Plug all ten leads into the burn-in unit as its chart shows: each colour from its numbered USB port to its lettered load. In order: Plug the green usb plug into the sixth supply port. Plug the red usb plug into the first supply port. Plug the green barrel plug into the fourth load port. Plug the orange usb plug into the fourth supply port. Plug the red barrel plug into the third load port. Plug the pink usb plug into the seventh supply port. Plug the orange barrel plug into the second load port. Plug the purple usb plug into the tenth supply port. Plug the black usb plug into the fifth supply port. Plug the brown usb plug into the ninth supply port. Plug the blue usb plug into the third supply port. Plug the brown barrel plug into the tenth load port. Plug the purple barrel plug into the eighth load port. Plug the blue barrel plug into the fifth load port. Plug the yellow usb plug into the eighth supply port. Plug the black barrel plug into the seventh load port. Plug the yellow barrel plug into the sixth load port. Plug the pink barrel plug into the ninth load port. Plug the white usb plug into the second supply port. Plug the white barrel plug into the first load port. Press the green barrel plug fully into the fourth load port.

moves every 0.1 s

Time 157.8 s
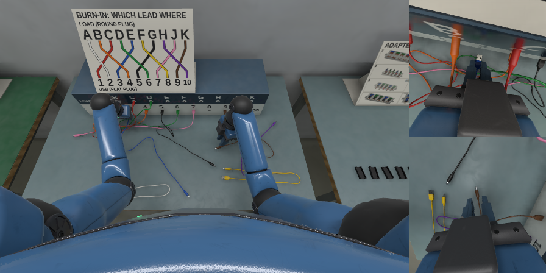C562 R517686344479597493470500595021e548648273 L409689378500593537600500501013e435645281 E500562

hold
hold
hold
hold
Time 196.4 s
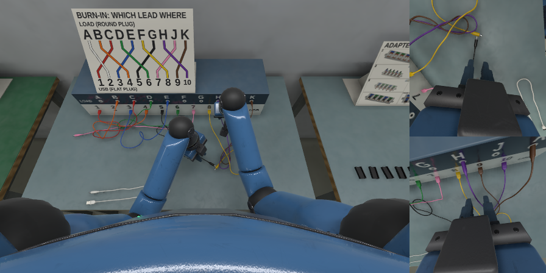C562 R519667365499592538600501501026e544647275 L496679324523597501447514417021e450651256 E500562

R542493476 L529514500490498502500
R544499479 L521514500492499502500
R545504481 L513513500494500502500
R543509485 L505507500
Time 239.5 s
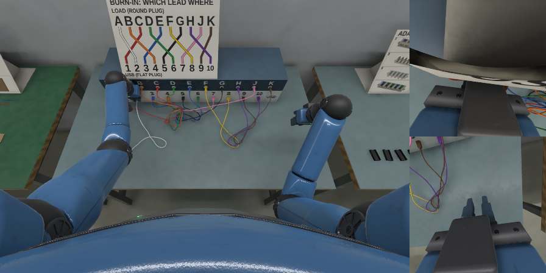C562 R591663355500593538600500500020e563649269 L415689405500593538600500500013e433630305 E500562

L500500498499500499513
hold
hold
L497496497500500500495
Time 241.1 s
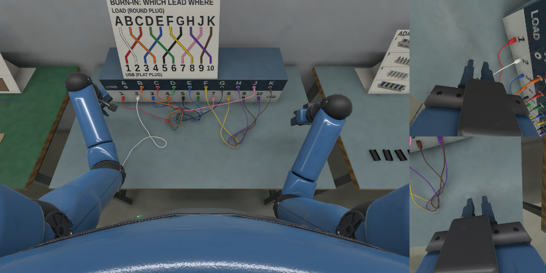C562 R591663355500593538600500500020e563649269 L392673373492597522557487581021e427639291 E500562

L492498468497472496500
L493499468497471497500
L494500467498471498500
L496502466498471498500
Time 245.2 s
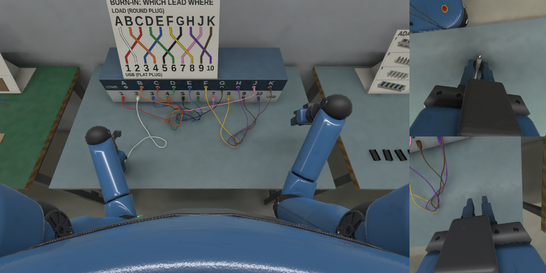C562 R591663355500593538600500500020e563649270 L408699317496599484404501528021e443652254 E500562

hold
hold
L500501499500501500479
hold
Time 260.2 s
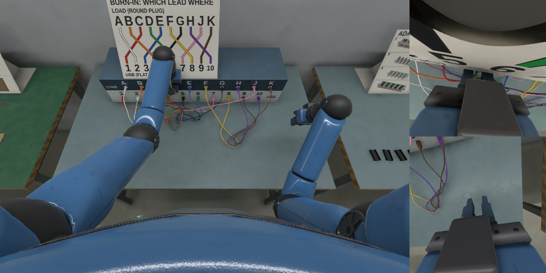C562 R591663355500593538600500500020e563649269 L462673406499598522600501501021e454623314 E500562

hold
L499497499
L498490495
L496484489501500500500
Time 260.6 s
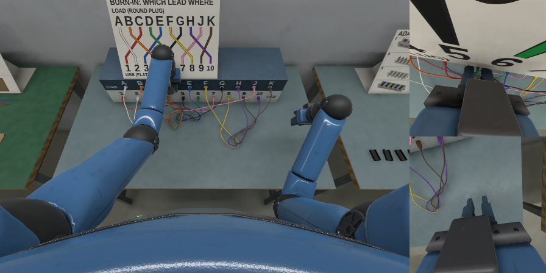C562 R591663355500593538600500500020e563649269 L462670404499598522600501501021e453624313 E500562

L492483477
L489486465501500500500
L487490458502500500500
L486493454502500500500
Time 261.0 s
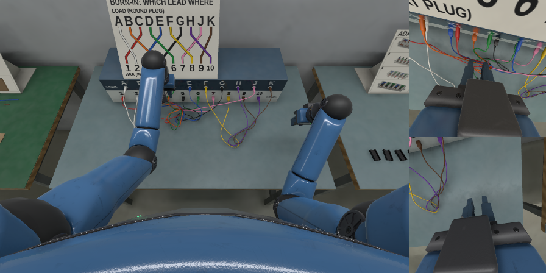C562 R591663355500593538600500500020e563649269 L457665389499597525600500501021e451634301 E500562

L486495453502500500500
L487497453502500500500
L488498453502500500500
L489499453502500500500
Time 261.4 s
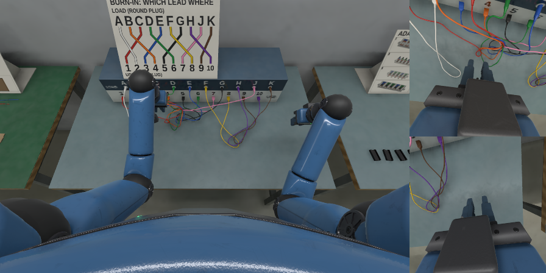C562 R591663355500593538600500500020e563649269 L452663371499596529600500501021e448644283 E500562

L490500455502500500500
L492500458502500500500
L494500463
L495501469501500500500
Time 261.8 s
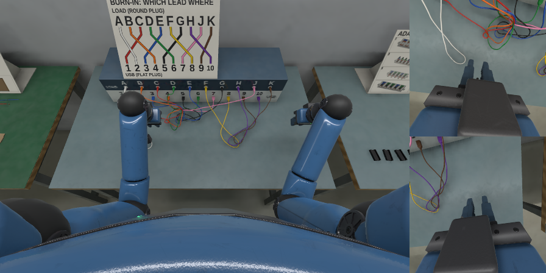C562 R591663355500593538600500500020e563649270 L449663351500595532600500501021e446650266 E500562

L497501475
L499500481
L499500490
hold
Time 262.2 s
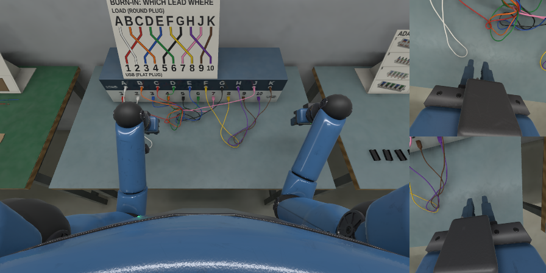C562 R591663355500593538600500500020e563649270 L448663344500595533600500501021e446651258 E500562

hold
hold
hold
hold
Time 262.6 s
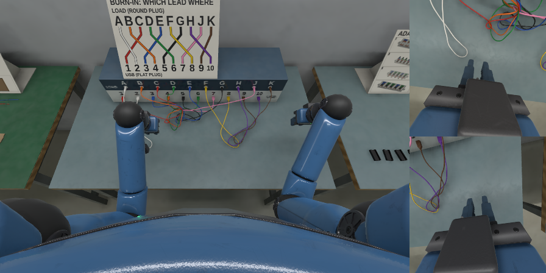C562 R591663355500593538600500500020e563649269 L448663344500595532600500501021e446651258 E500562

hold
hold
hold
hold
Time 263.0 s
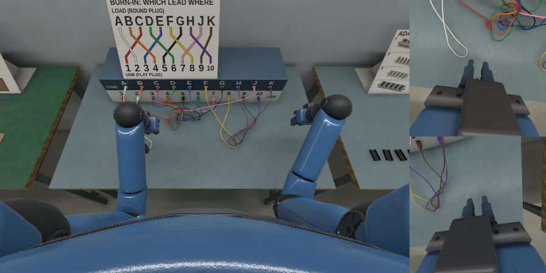C562 R591663355500593538600500500020e563649269 L448663344500595532600500501021e446651258 E500562

hold
hold
hold
hold
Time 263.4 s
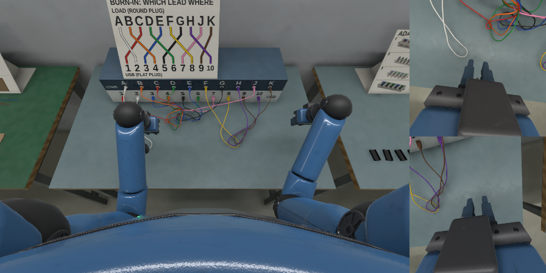C562 R591663355500593538600500500020e563649269 L448663344500595532600500501021e446651258 E500562

done
